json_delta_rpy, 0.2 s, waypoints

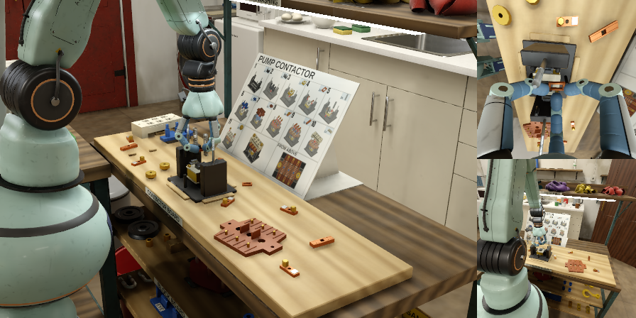R 339 36 107, 1 -5 -100, 91 -42 3, 14, tips 0 -21 133, 18 11 133, -2 1 129. Base. Camera -238 -1069 589, 48 79 -37, 86 -52 0

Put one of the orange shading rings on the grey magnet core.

{"arm": {"position": {"x": 0.0, "y": -0.7, "z": -7.1}, "rotation": {"roll": 0.0, "pitch": -0.1, "yaw": 0.1}, "grip": 0.00, "thumb": {"thumb_x": 0.0, "thumb_y": 4.1, "thumb_z": -2.3}, "index": {"index_x": -4.2, "index_y": -6.7, "index_z": -3.9}, "middle": {"middle_x": -0.1, "middle_y": -0.6, "middle_z": -0.7}}}
